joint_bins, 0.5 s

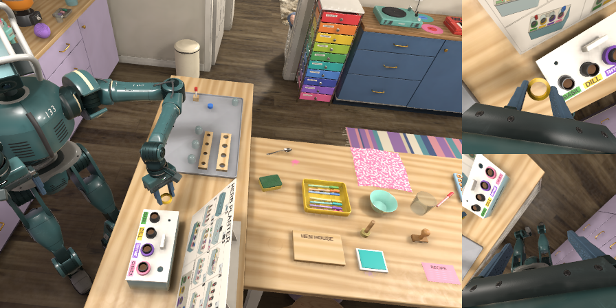R joints 141 39 -109 102 -50 97 -121, 383 -165 378, 0 0 -100, 0 -100 0, 110. L joints 93 50 -96 108 -99 79 55, 482 208 131, 20 -2 -98, -7 -100 0, 43. Torso joints 411. Base. Camera 1055 -180 1084, -42 55 -72, 74 66 7

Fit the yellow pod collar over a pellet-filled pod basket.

128 128 128 128 128 128 128 255 122 66 135 75 134 124 90 95 128 128 128 128
